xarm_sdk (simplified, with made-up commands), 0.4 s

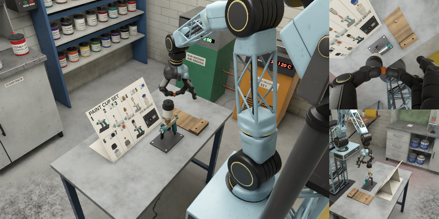R 557 -205 318, 0 -1 -100, -62 -78 0, 10, tips 0 -19 158, 30 95 176, 0 14 159, -30 94 177. Base. Camera -54 656 1064, 48 -62 -62, -78 -63 2
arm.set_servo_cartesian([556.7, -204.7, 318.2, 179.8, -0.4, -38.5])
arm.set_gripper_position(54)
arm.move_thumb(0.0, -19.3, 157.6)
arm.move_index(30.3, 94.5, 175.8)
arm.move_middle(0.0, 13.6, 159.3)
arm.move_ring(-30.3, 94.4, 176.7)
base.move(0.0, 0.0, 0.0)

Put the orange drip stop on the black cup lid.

arm.set_servo_cartesian([567.5, -171.8, 307.8, 179.8, -0.1, -31.7])
arm.set_gripper_position(0)
arm.move_thumb(0.0, -13.8, 154.6)
arm.move_index(30.3, 94.6, 175.7)
arm.move_middle(0.0, 4.8, 155.1)
arm.move_ring(-30.3, 94.3, 176.8)
base.move(-0.2, 0.0, 0.0)
